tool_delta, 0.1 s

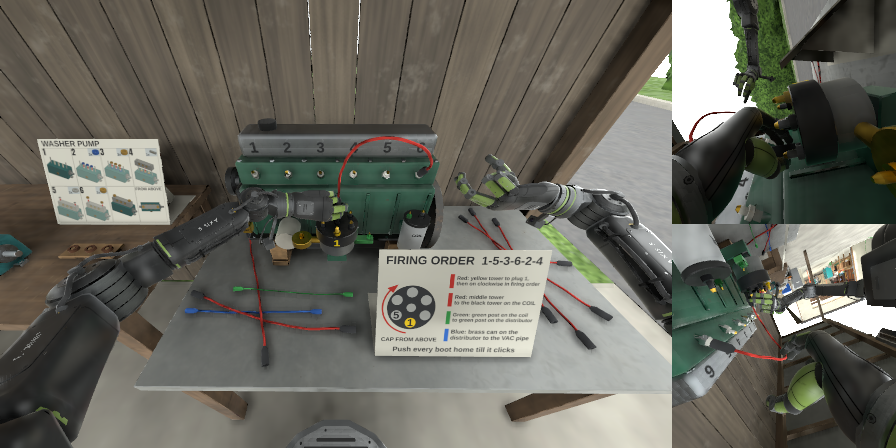R 306 235 444, -55 -40 73, -83 30 -46, 68, tips 15 5 124, 23 88 125, 6 89 125, -10 40 66, -21 39 59. L -1 387 510, 53 40 75, -84 17 51, 16, tips 7 -32 124, 23 -60 126, 4 -66 126, -10 -43 56, -22 -42 51. Base. Head 0 41. Camera 675, 0 66 75, 100 0 0

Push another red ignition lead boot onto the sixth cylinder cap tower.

R500500500500500500499t500500500i499500500m500500500r500500500l500500500 L499501500500500500513t503509500i500492499m500492499r500501502l500501501 B500500500
